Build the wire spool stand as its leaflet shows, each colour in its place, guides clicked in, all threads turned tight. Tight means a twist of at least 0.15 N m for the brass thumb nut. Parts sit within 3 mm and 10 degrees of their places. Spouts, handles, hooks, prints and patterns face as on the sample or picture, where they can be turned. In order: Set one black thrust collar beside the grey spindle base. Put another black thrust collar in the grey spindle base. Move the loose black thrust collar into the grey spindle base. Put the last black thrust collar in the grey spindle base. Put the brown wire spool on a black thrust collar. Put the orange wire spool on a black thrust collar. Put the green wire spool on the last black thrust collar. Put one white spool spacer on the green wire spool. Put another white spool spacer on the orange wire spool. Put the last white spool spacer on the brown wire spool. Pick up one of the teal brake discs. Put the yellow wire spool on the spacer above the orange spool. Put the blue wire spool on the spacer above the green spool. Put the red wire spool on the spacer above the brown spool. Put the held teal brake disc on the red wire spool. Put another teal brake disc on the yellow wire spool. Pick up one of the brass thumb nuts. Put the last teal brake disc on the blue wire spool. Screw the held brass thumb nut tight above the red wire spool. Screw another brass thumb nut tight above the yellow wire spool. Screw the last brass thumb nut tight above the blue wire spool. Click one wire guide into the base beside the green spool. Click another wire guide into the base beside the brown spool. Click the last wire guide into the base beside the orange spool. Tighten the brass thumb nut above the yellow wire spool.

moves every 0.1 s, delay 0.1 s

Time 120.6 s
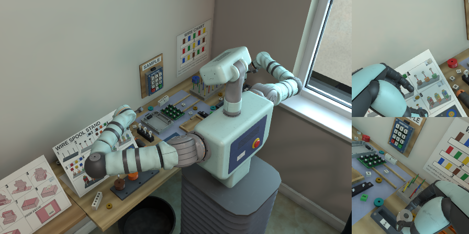C542 R589817672482595474418500557009t513524604i513554605m506538553e641770604 L438792556519595524577501436022t513485605i513437606m505464563e429748458

hold
hold
hold
B499503497
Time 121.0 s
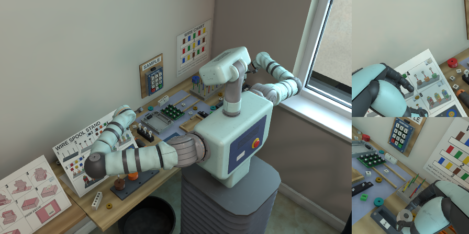C542 R589817672482595474418500557009t513524604i513554605m506538553e641770604 L438792556519595524577501436022t513485605i513437606m505464563e429748458

B497509492
B495517487
L498499495 B492524481
B490531475
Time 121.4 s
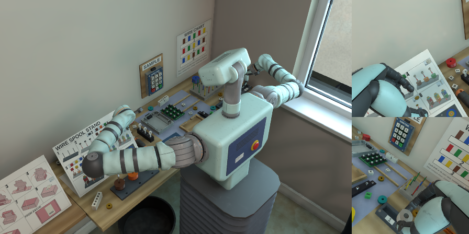C542 R592818665481595475420500560009t513524604i513554605m506538553e642770593 L437792555520595523574500433022t513485605i513437606m505464563e424748455

B489538470
B487544466
B486548462
B485553458
